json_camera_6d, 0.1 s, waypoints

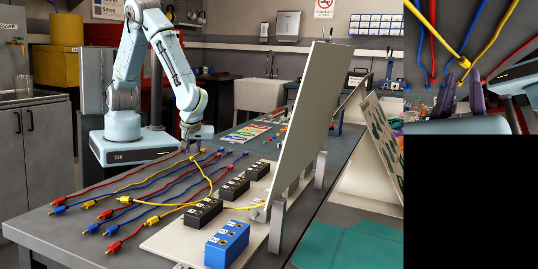R -41 48 1223, -6 81 59, -100 -2 -7, 22. Camera 393, 4 -97 -24
{"arm": {"position": [-0.041, 0.048, 1.223], "rotation": [0.041, 0.587, -0.808, -0.998, -0.022, -0.067], "gripper": 0.022}}

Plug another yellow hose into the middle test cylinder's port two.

{"arm": {"position": [-0.039, 0.047, 1.220], "rotation": [0.223, 0.527, -0.820, -0.969, 0.025, -0.247], "gripper": 0.022}}
